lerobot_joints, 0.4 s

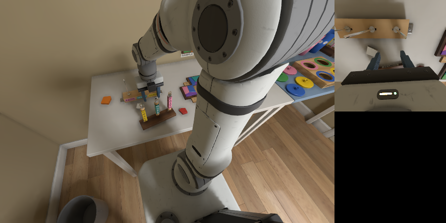R joints -12 1 127 -1 52 8, 411 72 54, 0 -1 -100, 6 -100 1, 57. Torso joints 307. Camera -8 128 527, 54 -18 -82, -31 -95 0
{"j1.pos": -11.8, "j2.pos": 0.9, "j3.pos": 127.3, "j4.pos": -0.5, "j5.pos": 51.7, "j6.pos": 8.5, "grip.pos": 52, "t1.pos": 306.9}

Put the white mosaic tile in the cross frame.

{"j1.pos": -21.3, "j2.pos": 1.9, "j3.pos": 127.5, "j4.pos": 0.3, "j5.pos": 50.5, "j6.pos": 42.8, "grip.pos": 52, "t1.pos": 306.9}
